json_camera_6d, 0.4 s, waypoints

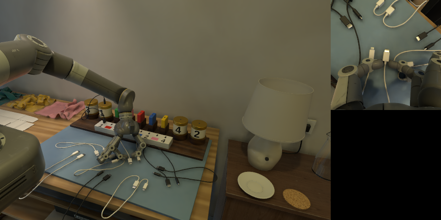R -162 216 913, 10 99 -8, -93 6 -37, 10, tips 0 -19 158, 30 121 160, 0 15 160, -30 125 157. Base. Camera 627, 4 -89 -45
{"arm": {"position": [-0.162, 0.216, 0.913], "rotation": [0.359, -0.111, -0.927, -0.928, 0.061, -0.367], "gripper": 0.010, "thumb": [0.000, -0.019, 0.158], "index": [0.030, 0.121, 0.160], "middle": [0.000, 0.015, 0.160], "ring": [-0.030, 0.125, 0.157]}, "base": [0.000, 0.000, 0.000]}

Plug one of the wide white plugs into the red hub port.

{"arm": {"position": [-0.162, 0.217, 0.913], "rotation": [0.358, -0.112, -0.927, -0.929, 0.057, -0.365], "gripper": 0.000, "thumb": [0.000, -0.011, 0.154], "index": [0.030, 0.119, 0.162], "middle": [0.000, 0.002, 0.154], "ring": [-0.030, 0.119, 0.162]}, "base": [0.000, 0.000, 0.000]}
